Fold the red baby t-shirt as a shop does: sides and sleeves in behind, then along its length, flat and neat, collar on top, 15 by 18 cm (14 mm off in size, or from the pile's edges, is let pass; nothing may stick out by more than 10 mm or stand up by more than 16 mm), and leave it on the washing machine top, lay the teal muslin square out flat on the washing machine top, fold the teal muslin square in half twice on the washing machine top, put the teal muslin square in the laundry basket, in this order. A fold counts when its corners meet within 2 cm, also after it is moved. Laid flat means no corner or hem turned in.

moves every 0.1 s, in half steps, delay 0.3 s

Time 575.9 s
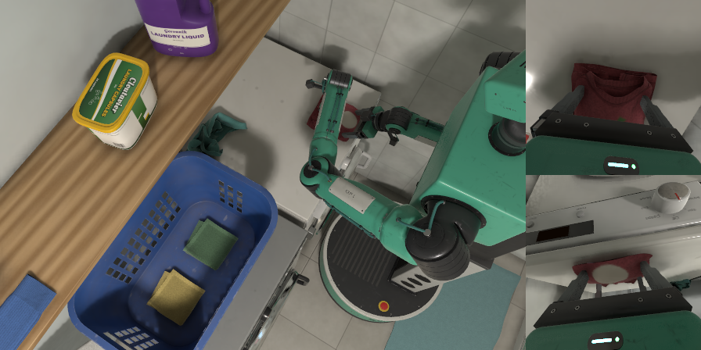C569 R576847432442574535449500414098e695811379 L556849445493600503551500586107e539781353

L492502501
L492502501
L492500501500500500500
L492500501
L492500501498500498500
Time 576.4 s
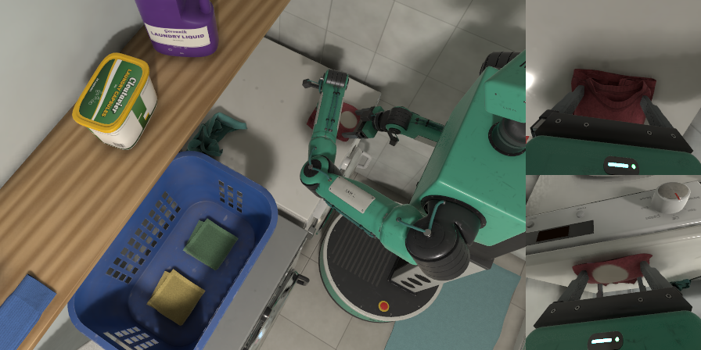C569 R576847432442574535449500414098e695811379 L554850446495600503551500586107e539781353

L494500501
L494500501
L494500501
L494500501
L494498501500500500500
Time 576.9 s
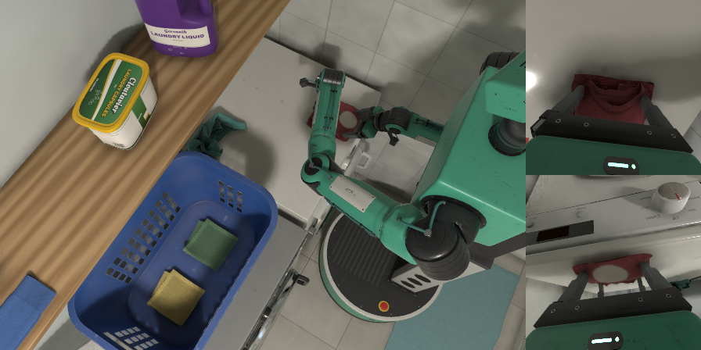C569 R576847432442574535449500414098e695811379 L552850447496600502551500586107e540780354

L496498502
L496498500500500498500
hold
hold
hold
